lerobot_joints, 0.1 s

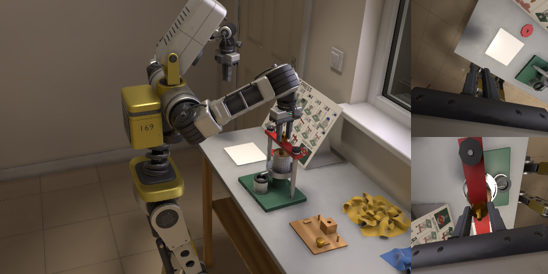R joints 123 19 -128 98 -59 64 140, 441 -83 237, 0 0 -100, -98 -18 0, 31. L joints 96 73 -74 113 -80 109 61, 370 335 322, 0 0 -100, 33 -94 0, 12. Torso joints 464. Base. Camera -305 -1435 1074, 27 83 -48, 95 -31 -1
{"right_j1.pos": 123.0, "right_j2.pos": 18.9, "right_j3.pos": -128.0, "right_j4.pos": 97.5, "right_j5.pos": -59.0, "right_j6.pos": 63.8, "right_j7.pos": 140.2, "right_grip.pos": 28, "left_j1.pos": 95.8, "left_j2.pos": 72.9, "left_j3.pos": -74.1, "left_j4.pos": 112.7, "left_j5.pos": -79.6, "left_j6.pos": 109.0, "left_j7.pos": 61.2, "left_grip.pos": 11, "t1.pos": 464.2, "forward.pos": 0.0, "left.pos": 0.0, "turn_left.pos": 0.0}

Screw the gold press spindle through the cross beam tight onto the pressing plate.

{"right_j1.pos": 124.7, "right_j2.pos": 17.8, "right_j3.pos": -130.0, "right_j4.pos": 97.8, "right_j5.pos": -56.8, "right_j6.pos": 62.2, "right_j7.pos": 154.8, "right_grip.pos": 42, "left_j1.pos": 95.8, "left_j2.pos": 72.9, "left_j3.pos": -74.1, "left_j4.pos": 112.7, "left_j5.pos": -79.6, "left_j6.pos": 109.0, "left_j7.pos": 61.2, "left_grip.pos": 11, "t1.pos": 464.1, "forward.pos": 0.0, "left.pos": 0.1, "turn_left.pos": 0.0}
